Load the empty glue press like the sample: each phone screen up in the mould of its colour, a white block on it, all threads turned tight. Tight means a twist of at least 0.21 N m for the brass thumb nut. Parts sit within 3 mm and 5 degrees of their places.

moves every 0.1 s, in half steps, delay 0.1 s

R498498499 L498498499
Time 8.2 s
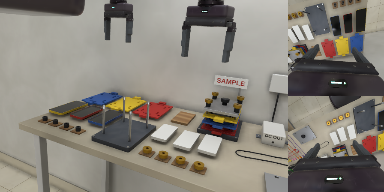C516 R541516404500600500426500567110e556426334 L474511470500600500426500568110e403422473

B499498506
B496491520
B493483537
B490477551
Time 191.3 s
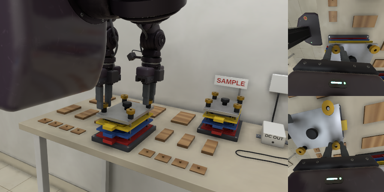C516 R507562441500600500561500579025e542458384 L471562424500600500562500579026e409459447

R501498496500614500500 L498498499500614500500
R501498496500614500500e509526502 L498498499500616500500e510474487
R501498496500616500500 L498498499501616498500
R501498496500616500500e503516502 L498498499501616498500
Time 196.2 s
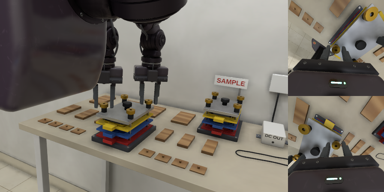C516 R507562440500600500596500527038e539453384 L471562424500600500596500527038e408463449

R500500497500484500500 L500500497500484500500
R500498497500504500500 L501500498500504500500
R500498497500516500500 L500498497500516500500
R500500497500554500500 L500498497500554500500
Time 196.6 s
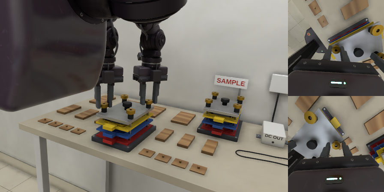C516 R507562440500600500587500550038e539453384 L471562424500600500587500549027e408464449

R500500497502594501500 L500498497500594500500e508478493
R500500497500610500500 L498500499502610501500
R500498497500614500500 L498500499503614500500
R500498497500616500500 L498500499501616498500e508476489
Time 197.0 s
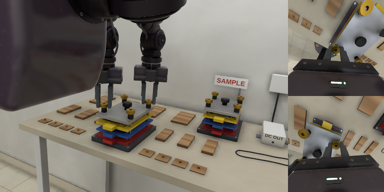C516 R507562440500600500600500491025e543458384 L471562424500600500600500491025e409460448

R500498497500616500500 L498500499500614500500
R500498497500614500500 L498500499500614500500
R501498498500614500500e508526503 L498500499500616500500e511476488
R501498498500616500500e500510503 L498498499500616500500
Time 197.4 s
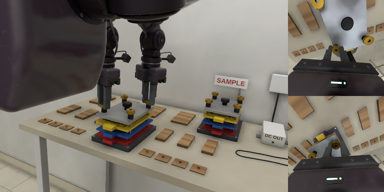C516 R507562441500600500556500417025e546466383 L471562424500600500556500417025e410455446

R502498497500616500500e499504502 L498498499500614500500
R501498496500616500500e496498502 L498498499500614500500
R501498496500616500500 L498498499501616498500
R500500497500616500500e498502503 L501498498501618498500
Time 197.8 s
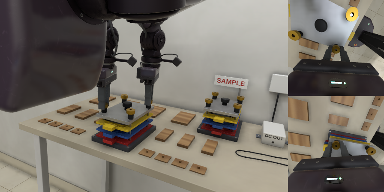C516 R507562441500600500472500404027e547467383 L471562424500600500472499404028e412449442

R500500497500608500500 L501498498502608501500
R498498499500566500500 L498498499500566500500
L500498497500524500500
R498498499500506500500
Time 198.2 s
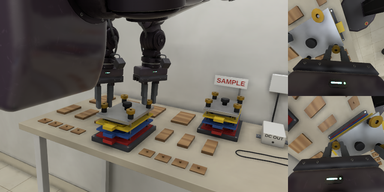C516 R507562440500600500416500446027e547468383 L471562424500600500416500446027e414445440

hold
hold
hold
hold
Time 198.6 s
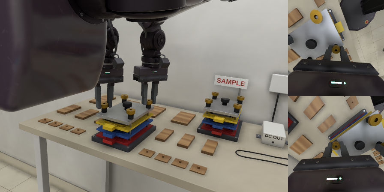C516 R507562440500600500415500448026e547468383 L471562424500600500415500448026e415444440

hold
hold
hold
R498498499500528500500e490484503 L498500499500528500500
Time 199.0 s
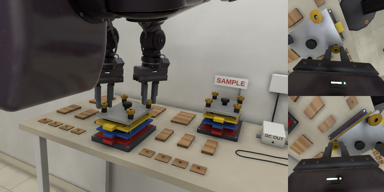C516 R507562440500600500415500448026e547468383 L471562424500600500415500448026e415444440

R498498499500550500500 L498500499500550500500
R500500497500536500500 L498498499500536500500
hold
L500498497
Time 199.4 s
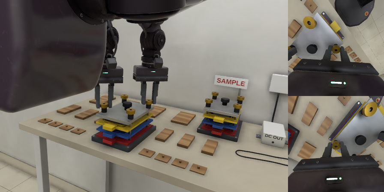C516 R507562440500600500405500470027e547467383 L471562424500600500405500469027e415443438

hold
hold
hold
hold
hold
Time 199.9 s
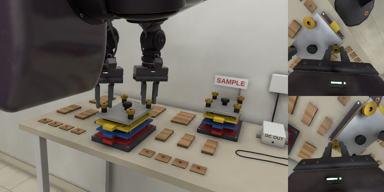C516 R507562440500600500405500470027e547467383 L471562424500600500405500470027e415443438

hold
hold
hold
hold
R500500497501528498500e498502503 L500498497500528500500e506490492
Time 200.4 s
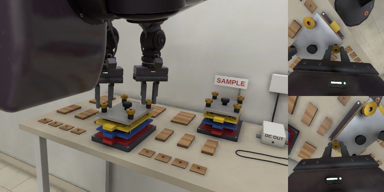C516 R507562440500600500405500470027e547467383 L471562424500600500405500470027e415443438

R500500497501550498500e495496504 L500498497500550500500
R500498497500534500500 L500498497500536500500
R498498499500512500500
R500498500
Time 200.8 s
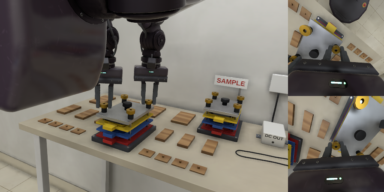C516 R507562440500600500400500493026e547467383 L471562424500600500400500493026e417441437

hold
hold
hold
hold
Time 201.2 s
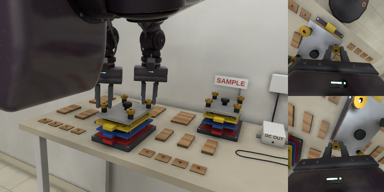C516 R507562440500600500400500494026e547467383 L471562424500600500400500494026e417441437

hold
hold
R500498500500526500500 L500498497500526500500
R500498497500548500500 L500498497500548500500
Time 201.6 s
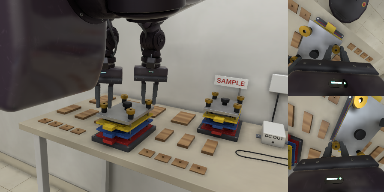C516 R507562440500600500400500494026e547467383 L471562424500600500400500494025e417441437

R500498497500534500500 L500498497500536500500
R500498497500514500500 L500498497
hold
hold
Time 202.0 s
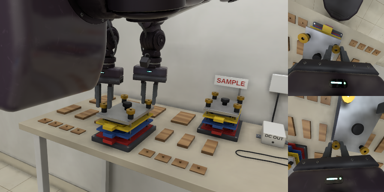C516 R507562441500600500401500516026e547469384 L471562424500600500401500516026e417440435

hold
hold
hold
R500498497500504500517 L500498497500504500517
L500498497500506500500
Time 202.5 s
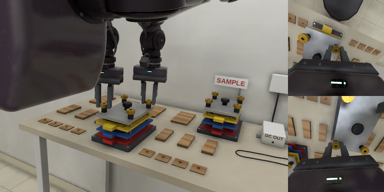C516 R507562441500600500401500517026e547469383 L471562424500600500401500516026e417440435

R500498497500504500500
hold
R500500497500504500500 L498500499500502500500
R498498499500496500500 L498498499501496498500
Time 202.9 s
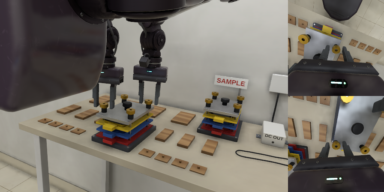C516 R507562440500600500402500519043e547469383 L471562424500600500402500519043e418439435

R498494499500456500500 L498494499501458498500
R498488499503416500500e490472500 L498488499500416500500
R498482496500400500500e490464497 L498482499500398500500
R500476497500396500500e487464498 L498478499500396500500
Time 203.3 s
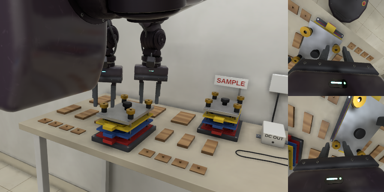C516 R507561440500600500401500486043e547466383 L471561424500600500401500486043e415441437

R499478494500396500500e488464496 L496478502500396500500
R503480490500396500500e490464493 L495482506500396500500
R506488482500396500500 L494488515500396500500
R508494473500396500500 L493494522500396500500e479518514
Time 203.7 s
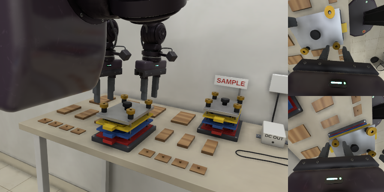C516 R507556440500600500441500419043e545457382 L470556425500600500441500419043e410444440

R508498466500396500500 L491498528500398500500e480520513
R506498462500396500500 L492500534500398500500e479522514
R504498458500398500500 L495500536500396500500
R499498457500398500500 L499498539500396500500
